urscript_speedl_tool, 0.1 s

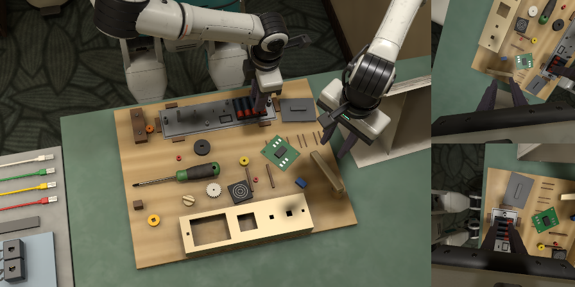R 130 1053 649, 0 100 0, 21 0 -98, 28. L 277 955 481, 0 100 0, -72 0 70, 34. Base. Camera 1904, 2 89 45, 100 -3 0

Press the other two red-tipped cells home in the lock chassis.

speedl(in_tool([-0.001, -0.001, 0.039, 0.00, 0.00, 0.00]), a=5) # right
rq_move(199) # right
speedl(in_tool([0.000, 0.000, 0.000, 0.00, 0.00, 0.00]), a=5) # left
rq_move(187) # left
set_base([0.000, 0.000, 0.00])
